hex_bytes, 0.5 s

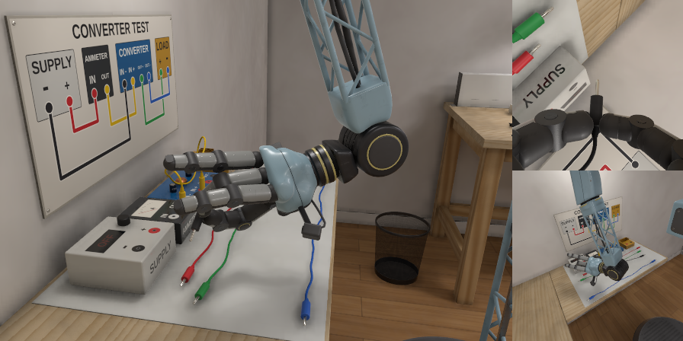R -79 282 571, -92 35 -17, -17 -76 -63, 5, tips 0 -16 159, 30 94 177, 0 12 161, -30 108 171. Camera 408, 0 35 94, 100 0 0

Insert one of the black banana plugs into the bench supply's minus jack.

6AC85D94965580F1D9FFF800800800800800800800800800800800800
